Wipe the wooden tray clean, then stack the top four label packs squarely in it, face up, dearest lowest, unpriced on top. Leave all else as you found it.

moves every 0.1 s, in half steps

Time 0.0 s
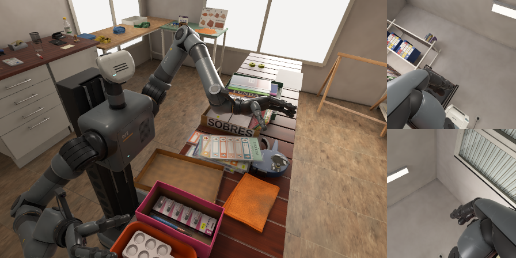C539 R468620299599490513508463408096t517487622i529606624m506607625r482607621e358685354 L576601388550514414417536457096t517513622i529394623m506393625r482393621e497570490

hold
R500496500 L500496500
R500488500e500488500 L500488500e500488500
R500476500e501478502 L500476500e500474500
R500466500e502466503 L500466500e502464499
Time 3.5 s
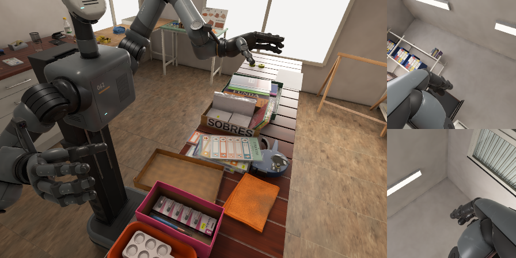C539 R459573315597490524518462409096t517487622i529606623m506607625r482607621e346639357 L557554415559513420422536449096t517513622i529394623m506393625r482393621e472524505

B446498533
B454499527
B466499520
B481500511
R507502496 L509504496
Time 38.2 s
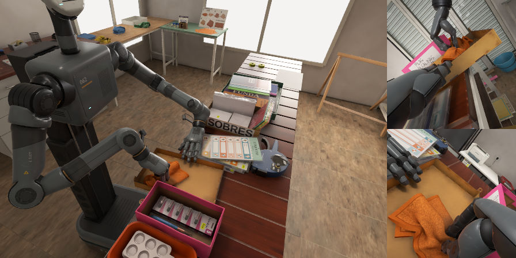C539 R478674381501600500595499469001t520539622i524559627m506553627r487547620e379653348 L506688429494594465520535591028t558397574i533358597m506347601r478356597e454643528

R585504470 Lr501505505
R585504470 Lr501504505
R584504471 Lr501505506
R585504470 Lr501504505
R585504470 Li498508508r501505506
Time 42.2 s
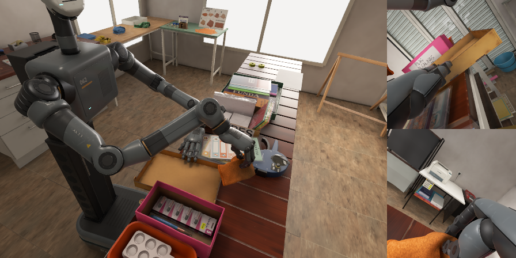C539 R552635373523596485581473449001t519539622i524558627m506554628r487548621e442629363 L506688429494594465520535591027t558397574i533358597m506347601r478356597e454643528

Li498508509r501505506
Li498508509r501505506
Li498508509r501506507
R504504500 Li498508509r502506507
Li498508508r502507507
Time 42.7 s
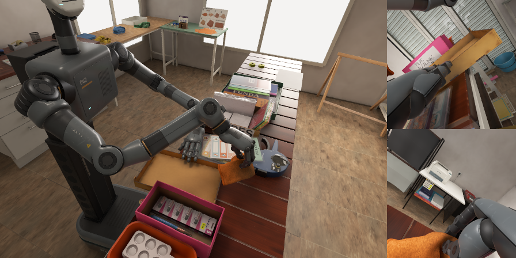C539 R552635373523596485581473449001t519539622i524558627m506554628r487548621e442629363 L506688429494593465520535591028t558397574i533357596m506347601r478355596e454643528

Li498507508r502507507
Li498507508r502507507
Li498508508r501505505
Li498507508r501505505
Li498507508r501505505
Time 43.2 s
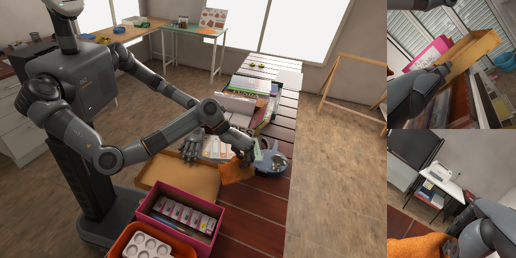C539 R552635373523596485581473449001t519539622i524558627m506554628r487548621e442629363 L506688429494594465520535591028t558397574i533357596m506347601r478356597e454643528

Li498509509r501505505
Li498509509r501506506
Li498509509r502506507
Li498509509r502506507
Li498509509r502506507
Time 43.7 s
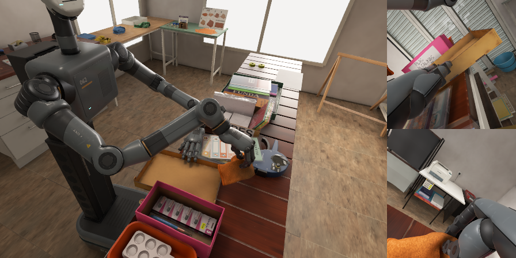C539 R552635373523596485581473449001t519539622i524558627m506554628r487548621e442629363 L506688429494594465520535591027t558397574i533358597m506347601r478356597e454643528

Li498509509r501505506
Re500482478 Li498509509r501505506
R505500502e501462457 Li498509509r501505506
Re502450448 Li498509509r501506506
Re501446451 Li498509509r501505506
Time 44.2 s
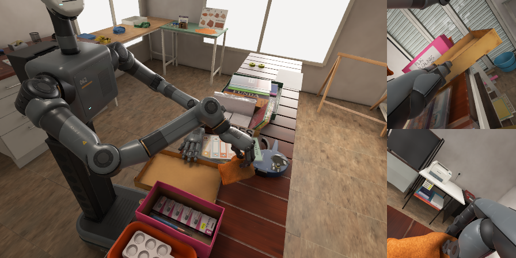C539 R552635373523596485581472449001t519539622i524558627m506554628r487548621e443622355 L506688429494594465520535591027t558397574i533358597m506347601r478356597e454643528

R504502500502500499500e501442455 Li498509509r501505506
Re501436460 Li498508509r501505506
R503500501e500432464 Li498508509r501504505
Re502432472 Li498508508r501505505
Re504434480 Li498508508r501505505
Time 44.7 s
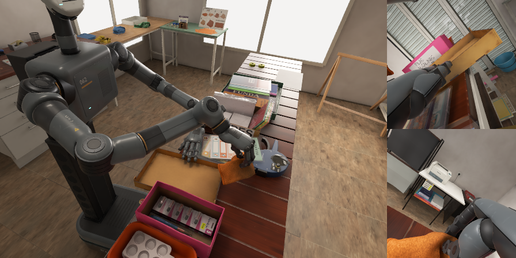C539 R552635373524596485581472449001t519539622i524558627m506554628r487548621e443605345 L506688429494594465520535591028t558397574i533358597m506347601r478355596e454643528

Re505432487 Li498508508r502506506
R505500502e502428490 Li498507508r502506506
R505500502e505426496 Li498508509r502506506
R520516490e510458506 L505512506i498508509r502506506
R543536475e519496520 L504506503i498508509r502506507
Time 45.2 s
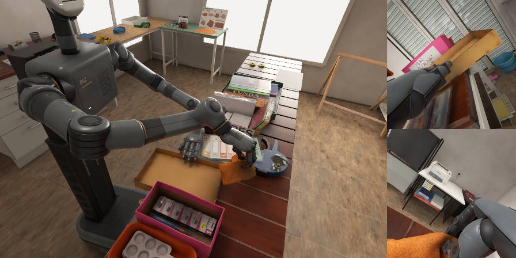C539 R554637372523596485581472449001t519539622i524558627m506554628r487548621e444588344 L506687429494594466520535592027t558397574i533358597m506347601r478357598e454643528

R559550465500500500500 L503500501i498508508r502506506
R560552464499500498500 L502496499i498507507r501505505
R554548469 L501490497i498506506r501503503
R544546472498500496500 L501484497i499504504r501502502
R535546476499500498500 L499468498i499501501r501500500
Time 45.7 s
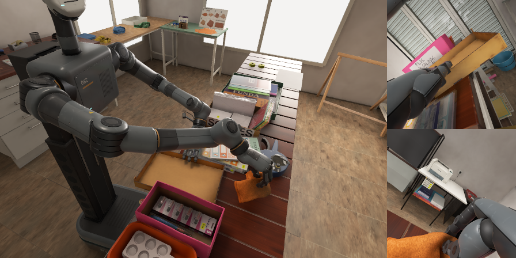C539 R568650363524596485581472449001t519539622i524558627m506554628r487548621e450596354 L506684428493595468519532593024t558397574i532365605m506347601r479362603e455642528

R529548482500500500500 L499450498i500497497r500495496
R523552484501500502500 L501442497i501494494r499494495
R516556488502500504500 L506446499i501493493r500495495
R510556493504500503500 L514456502498492501500
R506556495504500503500 L523464502497480499500
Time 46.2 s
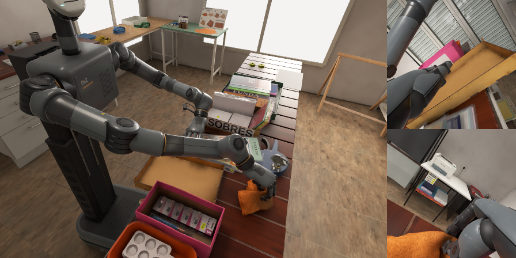C539 R573664360520597488582476448001t519539622i524558627m506554628r487548621e454605365 L509671428495594468515533593028t558397574i533357597m506347601r478358600e458639530

R504546498502500504500 L526476503497474499500e493492517
R503532501501500502500 L524484504496478497500r500501500
R497536504502500504500e509508542 L522490505497482499500
R494542501501500506500e510504553 L521492501497484499500r500501500
R505512497500500500500e509502556 L523494502499482498500r499495494
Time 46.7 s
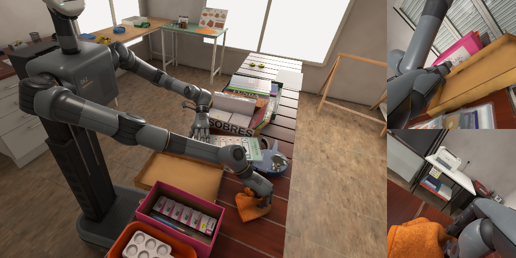C539 R573674360516598489583481448001t519539622i524558627m506554628r487548621e456609378 L515667429502594466497534594028t558397574i533357597m506347601r479362604e456637533

R509490500e504502536 L533492504498476496500
L545490505496468497500
L548490503495464498500
L550490502496462495500
L548490503496462495500r500501500
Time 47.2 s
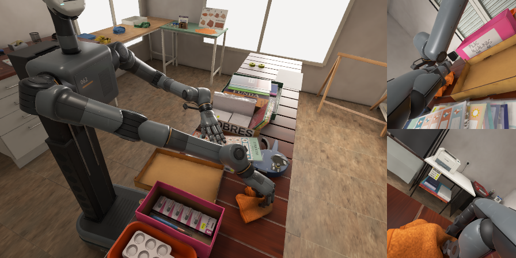C539 R574673360517598489583480448001t519539622i524558627m506554628r487548621e456609382 L528664430515593466469537588028t558397574i533357597m506347601r478358600e455639532

L548490503496462495500
R500500500 L548490503496464495500r500497496
L551488504496462497500
L551488504496462497500
L548490503496462495500
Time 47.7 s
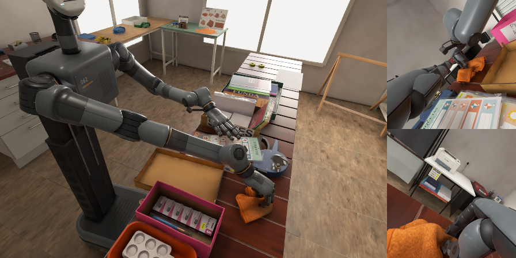C539 R574673360517598489583480448001t519539622i524558627m506554628r487548621e456609382 L542661432528591470443541571028t558397574i533357597m506347601r479359601e452646524

L548490503497462495500
L551490504498462496500
L553488503496462497500
L550490502496462495500
L550490502497462495500
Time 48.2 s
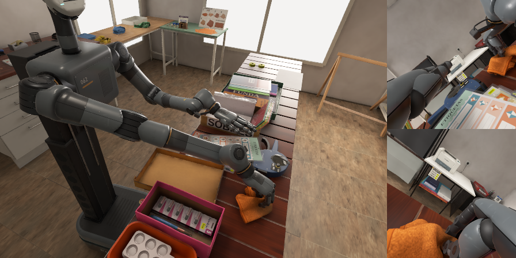C539 R574673360517598489583480448001t519539622i524558627m506554628r487548621e456609382 L556659433539589478423545546028t558397574i533357597m506347601r478359601e451652509

L550490502498462496500
L552488502498462496500
L546490502498466496500
L528494502498480496500
L509498500
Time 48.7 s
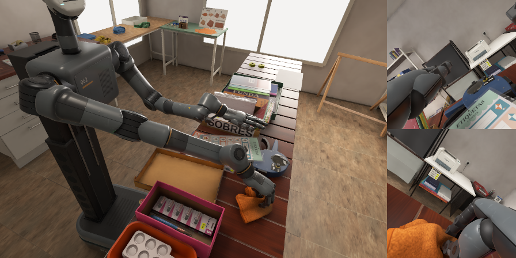C539 R574673359517598489583480448001t519539622i524558627m506554628r487548621e456609382 L566657434545588488415547523028t558397574i533357597m506347601r478359601e454652494

L501500502500498500500
hold
hold
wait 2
L499500498
hold
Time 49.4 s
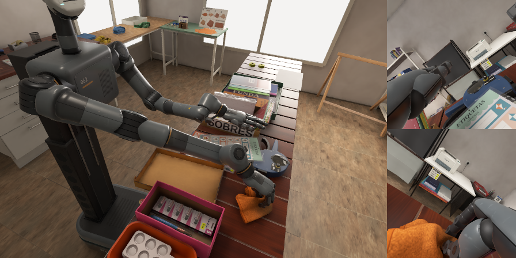C539 R574673360517598489583480448001t519539622i524558627m506554628r487548621e456609382 L566657434545588488415547523028t558397574i533357597m506347601r478359601e454652494

hold
hold
Lt504503499i499508509m500512511r500501501
Li499506507r501510510
Lt504504499i499509509m500512511r501511510
Lt506505498i499511510m500513509r501512510
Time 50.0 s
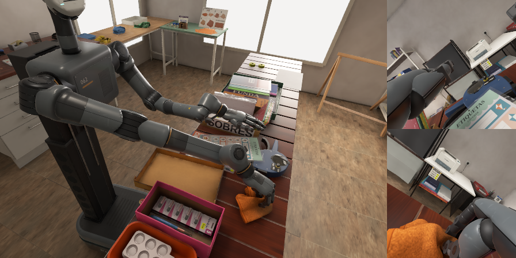C539 R574673360517598489583480448001t519539622i524558627m506554628r487548621e456609382 L566657434545588488415547523021t562400573i532365606m506360613r480370612e454652494

Lt510507498i499511509m500513509r501512509
Lt513508498i499512508m500514508r501513508
Lt516510498i499512508m500514507r501513507
Lt517512497i499513507m500514506r501514506
Lt517512496i499513506m500515505r501514506
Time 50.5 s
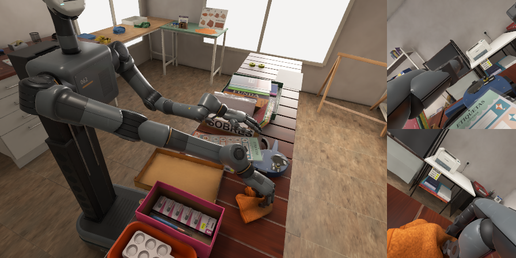C539 R574673360517598489583480448001t519539622i524558627m506554628r487548621e456609382 L566657434545588488415547523013t582413569i530385619m506382625r482390623e454652494

Lt516513496i499513506m500515504r501515505
Lt515514495i499514505m500515503r501515504
Lt513514495i499514504m500515502r501515503
Rt501525489i498474490 Lt512515494i499514503m500515502r501515502
Rt500520493i498481494m500487493r500499500 Lt512516494i499514502m500515501r501515501
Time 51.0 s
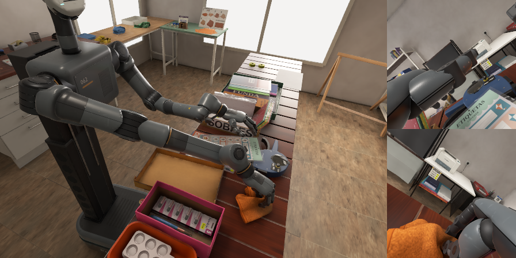C539 R574673360517598489583480448001t519539622i524558627m506554628r487548621e456609382 L566657434545588488415547523011t603433562i528405626m506405629r484413629e454652494

Rt498498502i501506501m500504499r501492492 Lt511517493i499514501m500515500r501515500
Rt498472504i503531501m500527501r501485472 Lt510517493i499514501m500515499r501515499
Rt498454501i504545497m500546498r500490455 Lt509518492i499514500m500515498r501515498
Rt499455498r499499458 Lt506514494i499514499m500514497r501515498
Rt500470496 Lt504509496i499514498m500514496r501514497
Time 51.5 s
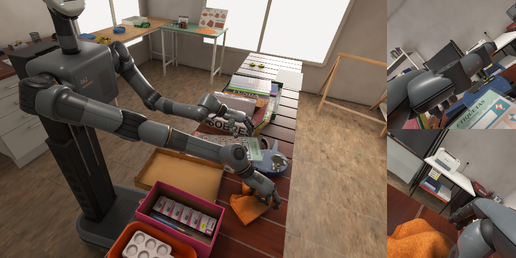C539 R574672360517598489583480448085t517496624i528598626m506598627r487536573e456609382 L566657434545588488415547523013t616457552i526428626m506428627r486436627e454652494

Rt500482495i501511497m500513497 Li499514497m500514496r501514496
Rt500488496r500502497 Li499514497m500513495r501514495
Rt500492497r500502497 Li499513496m500513494r501513494
Rt500499500r500502498 Li499513495m500512494r501513494
Rt500504502 Li499513494m500512493r501513493
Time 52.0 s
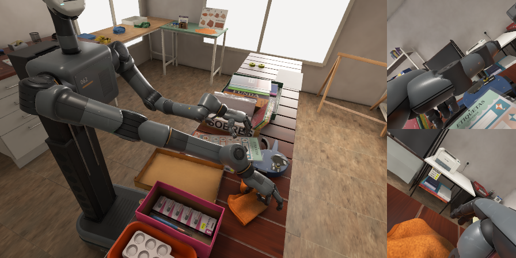C539 R574673360517598489583480448096t517483620i529606623m506607625r487540567e456609382 L566657434545588488415547523000t618460551i524448620m506448619r488457619e454652494

R496506495t500508503i499492502m500497500e501500488 Li499512494m500511492r501512492
R493502495498502501500t499512503i499486502m500491500e497486453 Li499512493m500509493r501512492
R498474501496500495500t499514502i499485501m500489500e492474424 Li499508494m500506494r501510492
R504454505495498489500t500511501i499489500m500489500e491474431 Li500505495m500504495r500507493
R502454504497500490500t500511500i499491499m500489500e490476452 Li500503496
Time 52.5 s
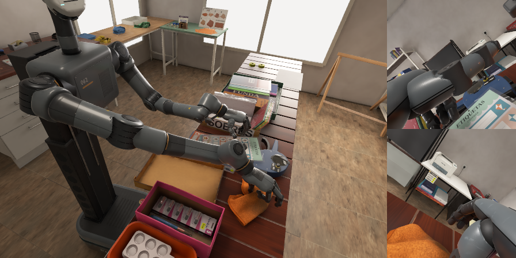C539 R574667359521597486582474448076t517499624i527589625m506595625r487540567e455605370 L566657434545588488415547523000t618460551i523463611m506460609r489473607e454652494

R495464504497500493500t500511500i499489500m500488500 Li500503496r500502496
R494448505492500488500t500512500i499489500m500488500 Li500503496r500502496
R490432507490500485500t500512500i500495500m500488500 Li500502496r500502496
R480428514489500483500t500510500i500495500m500495500 Li500502496r500501496
R471440523489498483500t500503500m500495500e482456453 Li500501496r500501496
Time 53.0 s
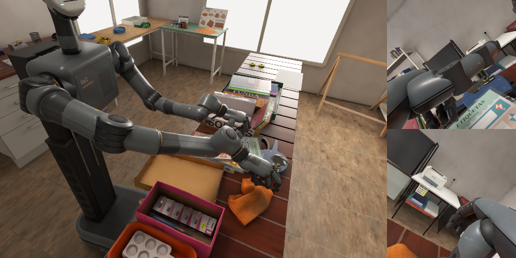C539 R571651362534592479577460451047t517515624i526578625m506579625r487540567e452596357 L566657434545588488415547523000t618460551i523466605m506461608r489475601e454652494

R459458535491492486500t500502500m500497500e477462453 Li500501496r500501496
R447472546495486489500r500500499 Li500501496r500501496
R435488558496482491500t500509499i500495499m500495499r500500498 Li500501496r500501496
R425496565496482491500t500500499i500499500m500499500r500500499 Li500501496r500501496
R420500570496482491500t500501500i500501500e472488465 Li500501496r500501496
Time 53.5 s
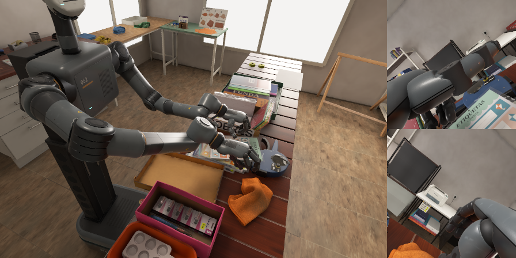C539 R555645377548586480578448464038t517519623i526574625m506575625r487540566e444590344 L566657434545588488415547523000t618460551i523468598m506461608r489477594e454652494

R420502570497482493500t500497500r500500501e477488471 Li500501496r500500496
R419502572497482493500m500501500e480494476 Li500501496r500500496
R419504572496482491500 Li500501496r500500496
R419506571496480491500 Li500500496r500500496
R421510567495482494500e491510491 Li500500496r500500496
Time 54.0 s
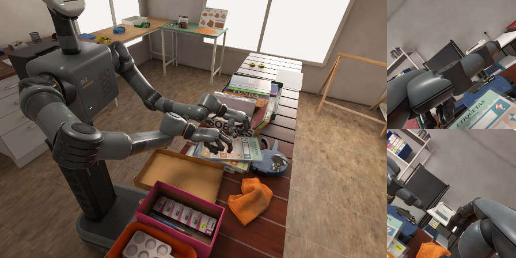C539 R533644396558580487577440479042t517517623i526576625m506576625r487540567e438589337 L566657434545588488415547523000t618460551i523469592m506461608r489477588e454652494

R420514563495482494500e498508496 Li500500496r500500496
R419516566496482491500e496516497 Li500500496r500500496
R416520565496486487500e506530508 Li500500496r500499496
R413524564496492482500e517540521 Li500499496r500499496
R414528561497496479500e520552528 Li500499496r500499496
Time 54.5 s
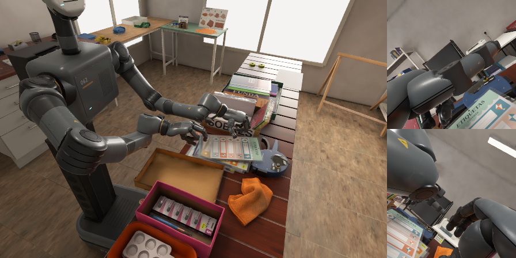C539 R511647413570571491570429490042t517517623i526576625m506576625r487540567e439595338 L566657434545588488415547523000t618460551i523469585m506461608r489476581e454653494

R415530559496496478500e522560536 Li500499496r500499496
R414534557496496478500e522566545 Li500499496r500499496
R412536558496496478500e514580547 Li500499496r500499496
R414538557496498478500e492606544 Li500499497r500499496
R412540556496498478500e471622541 Lr500499496
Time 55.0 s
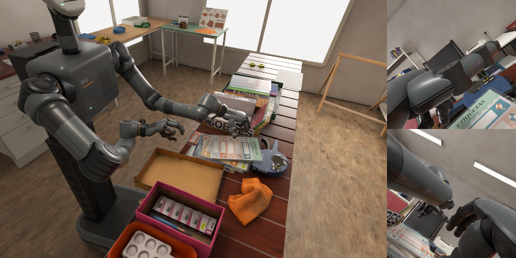C539 R488655428584554492554416494042t517517623i526576625m506576625r487540567e442615349 L566657434545588488415547523000t618460551i523467579m506461608r488475575e454652494

R413538553496496478500e455618540 Lr500498496
R412538556496496478500e444612540 Lr500498497
R413538555498496477500e435604545 Lr500498497
R419536553498496477500e431590542 Lr500498497
R446524535498496486500e451556528 Lr500498497
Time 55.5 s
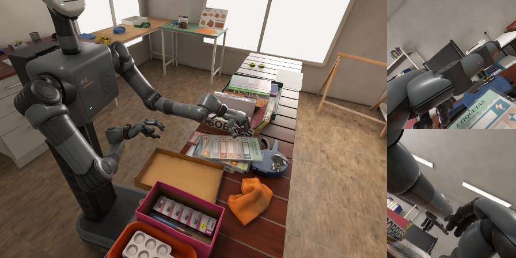C539 R465663442593535494535406497042t517517623i526576625m506576625r487540567e426644360 L566657434545588488415547523000t618460551i523467579m506461608r488472570e454652494

R480510514 Lr500498497
Lr500498497
Lr500498497
Lr500498497
Lr500498497
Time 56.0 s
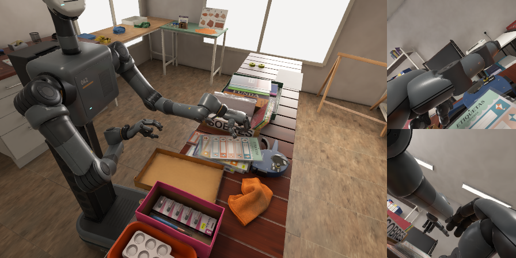C539 R465664443594535495535406498042t517517623i526576625m506576625r487540567e424646361 L566657434545588488415547523000t618460551i523467579m506461608r488468565e454652494

R497498499 Lr500497497
R496498500 Lr500497497
R497498499 Lr500497498
Lr500497498
Lr500497498
hold
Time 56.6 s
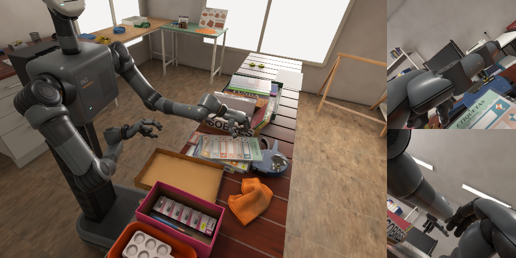C539 R464664443594535495535406498042t517517623i526576625m506576625r487540567e424646361 L566657434545588488415547523000t618460551i523467579m506461608r487463560e454652494

L504502500r500499499
L536510496500496500500e530478501
L573518494500492500500e554458492
L593522495500492500500e558450472
L594524492500492500500e555446458
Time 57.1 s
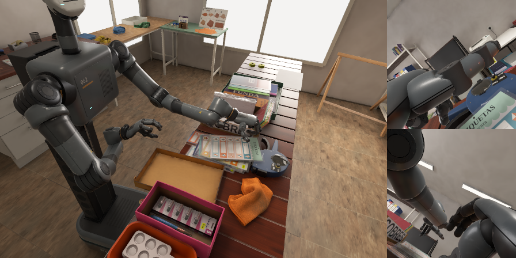C539 R464664443594535495535406498042t517517623i526576625m506576625r487540567e424646361 L582661433545589490413546519000t618460551i523467579m506461608r487462559e463645491

L582524491499492498500e554440460
L573522494499492498500e549434459
L555526500499494498500
L535534499
L518544500
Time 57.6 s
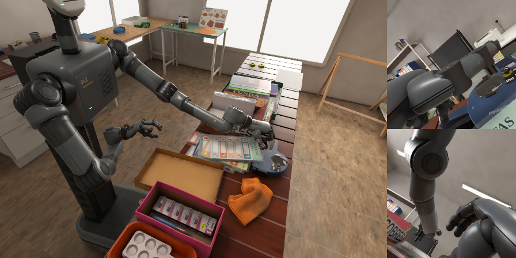C539 R464664443594535495535406498042t517517623i526576625m506576625r487540567e424646361 L597669432546588493413547514000t618460551i523467579m506461608r487462559e474630480

L504542498
L488532499
L475518499
L468508498
L465502497
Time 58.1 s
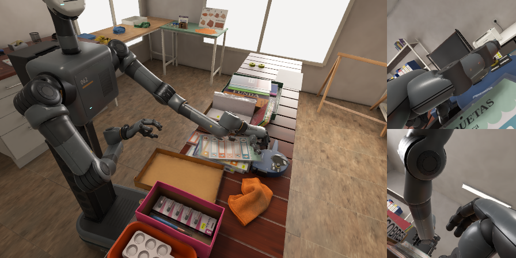C539 R464664443594535495535406498042t517517623i526576625m506576625r487540567e424646361 L592675432546588492413547514000t618460551i523467579m506461608r487462559e471634480

L463502498
L465504497e481530529
L469504495e487522528
L471506494e489516523
L472506498
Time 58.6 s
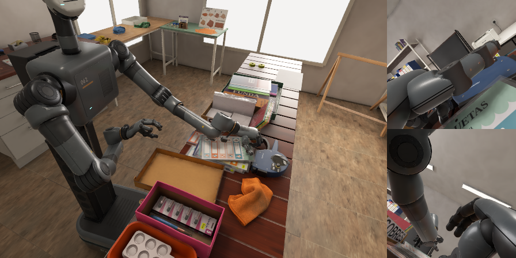C539 R464664443594535495535406498042t517517623i526576625m506576625r487540567e424646361 L583676431547588492413547514000t618460551i523467579m506461608r487462559e466642487

L472506498
L474504497
L476502496
L476502496
L476500496
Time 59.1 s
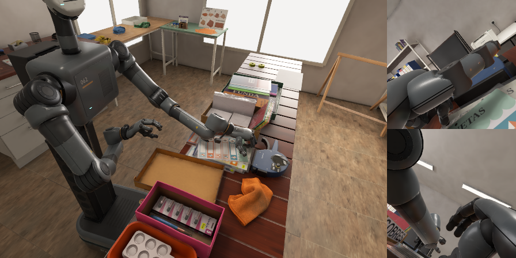C539 R464664443594535495535406498042t517517623i526576625m506576625r487540567e424646361 L576677430547588492413547514000t618460551i523467579m506461608r487462559e462646490

L471498496
L470494497
L477500498
L488504499
L495510498
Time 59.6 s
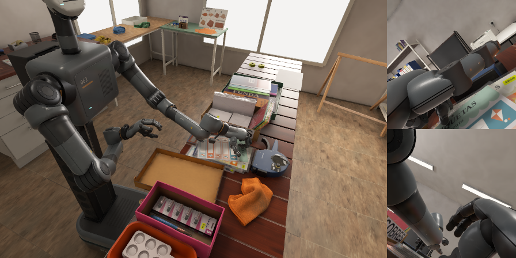C539 R464664443594535495535406498042t517517623i526576625m506576625r487540567e424646361 L571677429547588493413547514000t618460551i523467579m506461608r487462559e458649493

L499512498
hold
Lm500499501
hold
Lm500500502
Lm500500503
L500498500m500501503
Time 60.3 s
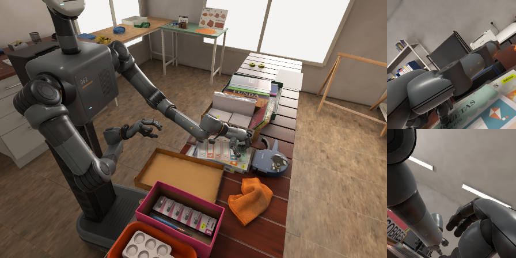C539 R464664443594535495535406498042t517517623i526576625m506576625r487540567e424646361 L571677429547588493413547514000t618460551i523467579m506460607r487462559e458649492

L504490500
L521490503
L537492507m500500499
L542498509
L537500509
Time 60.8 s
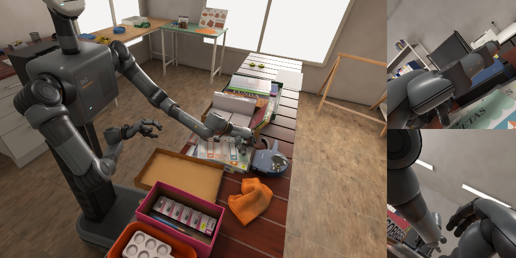C539 R464664442594535495535406498042t517517623i526576625m506576625r487540567e424646361 L577676430546588493413547514000t618460551i523467579m506461608r487462559e462646491

L522506505m500499499
L507510501
hold
L500502500
hold
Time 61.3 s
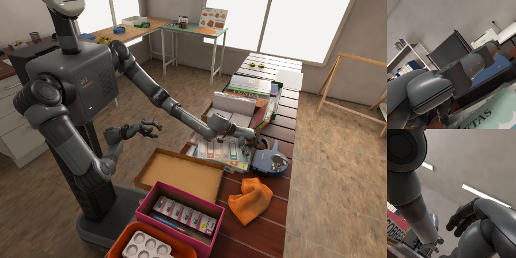C539 R464664443594535495535406498042t517517623i526576625m506576625r487540567e424646361 L580677431546588493413547514000t618460551i523467579m506460607r487462559e463644489

hold
L496500500
L491502500
L489502501
L489500501
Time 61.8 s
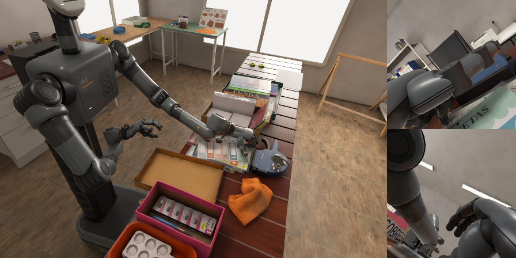C539 R464664443594535495535406498042t517517623i526576625m506576625r487540567e424646361 L578678431546588492413547514000t618460551i523467579m506460607r487462559e462645490

L485500501m500501500
L479500502
L476500501e488512517
L476500501
L477498502
